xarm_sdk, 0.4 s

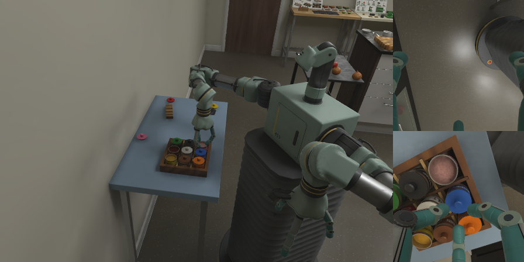R 326 -268 115, 0 0 -100, -9 100 0, 30, tips 0 -23 147, 20 11 147, -19 12 146. L 329 353 265, 0 0 -100, 0 -100 0, 142, tips 0 82 147, 71 -41 147, -71 -41 147. Base. Camera 791 695 908, -34 -75 -57, -92 39 4
right.set_servo_cartesian([325.6, -267.5, 115.5, -179.9, 0.0, -174.9])
right.set_gripper_position(177)
right.move_thumb(0.0, -23.1, 146.9)
right.move_index(19.5, 11.5, 146.5)
right.move_middle(-19.4, 11.5, 146.5)
left.set_servo_cartesian([329.2, 353.5, 264.6, 180.0, 0.1, 0.0])
left.set_gripper_position(850)
left.move_thumb(0.0, 82.0, 146.6)
left.move_index(71.1, -41.0, 146.5)
left.move_middle(-71.1, -41.0, 146.5)
base.move(0.0, 0.0, 0.0)

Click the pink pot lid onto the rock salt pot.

right.set_servo_cartesian([325.5, -267.5, 118.0, -179.9, -0.2, -174.9])
right.set_gripper_position(182)
right.move_thumb(0.0, -23.5, 147.0)
right.move_index(19.5, 11.2, 146.2)
right.move_middle(-20.5, 11.6, 146.5)
left.set_servo_cartesian([329.4, 353.3, 264.6, 180.0, 0.1, 0.0])
base.move(0.0, 0.1, 0.0)
